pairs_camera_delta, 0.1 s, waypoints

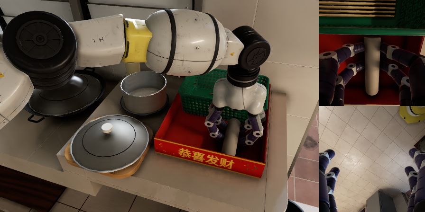R 240 760 -471, 4 78 62, -32 -58 75, 202, tips 29 -117 235, 29 116 235, -29 116 235, -29 -116 235. L 249 90 892, 8 71 70, 94 18 -29, 37, tips 30 33 234, 29 -30 233, -29 -30 233, -29 33 233. Camera 1553, -4 -78 -62

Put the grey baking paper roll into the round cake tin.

R: position x=+0 y=+0 z=+0 | L: position x=+0 y=-11 z=-6 rotation rx=-0.3 ry=+0.1 rz=-0.2 grip=-14 thumb thumb_x=+0 thumb_y=-27 thumb_z=-10 index index_x=+0 index_y=+39 index_z=-17 middle middle_x=+0 middle_y=+39 middle_z=-17 ring ring_x=+0 ring_y=-38 ring_z=-16
